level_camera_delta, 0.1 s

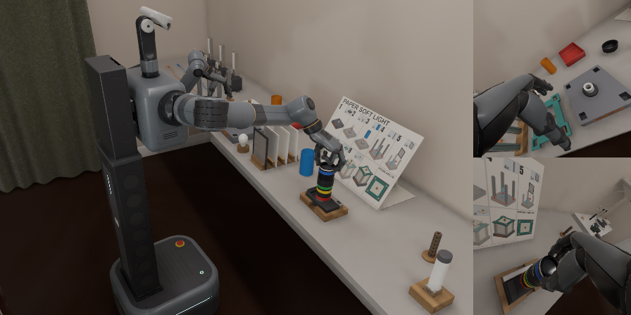R 310 719 1167, 0 100 1, 87 1 -49, 46, tips 17 16 124, 26 78 124, 6 78 125, -13 42 57. L -86 732 1813, 0 100 0, -84 0 -54, 96, tips 17 13 122, 29 -106 123, 6 -107 125, -18 -107 121. Base. Camera 902, 0 51 86, 100 0 0

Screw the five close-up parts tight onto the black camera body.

R500503498499552501485t501523496i499488498m500487497r500500500 L501500499500500500500
